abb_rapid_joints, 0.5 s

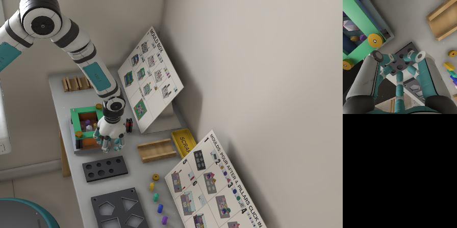R joints 4 37 117 1 26 88, 515 -30 108, -1 1 -100, -5 -100 -1, 38, tips 0 -27 147, 26 -9 147, 16 22 147, -16 22 147, -26 -8 146. Torso joints 780. Base. Camera 204 -952 1335, 36 60 -72, 92 -36 15
MoveAbsJ [4.1,36.9,117.1,0.8,26.3,88.3], vmax, fine, tool0;
g_MoveTo 38.2;
Set_thumb [0.0,-27.1,146.9];
Set_index [25.9,-8.9,147.0];
Set_middle [16.2,21.8,146.6];
Set_ring [-16.1,21.8,146.6];
Set_little [-26.3,-8.5,146.4];
Set_torso [780.0];
Set_base [0.0,0.0,0.0];

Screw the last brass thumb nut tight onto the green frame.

MoveAbsJ [10.1,47.5,99.5,0.0,33.1,33.5], vmax, fine, tool0;
g_MoveTo 38.1;
Set_thumb [0.0,-27.8,146.3];
Set_index [26.5,-9.0,147.0];
Set_middle [16.4,21.3,146.4];
Set_ring [-16.1,21.9,145.9];
Set_little [-27.0,-8.5,146.1];
Set_base [0.1,0.0,0.0];
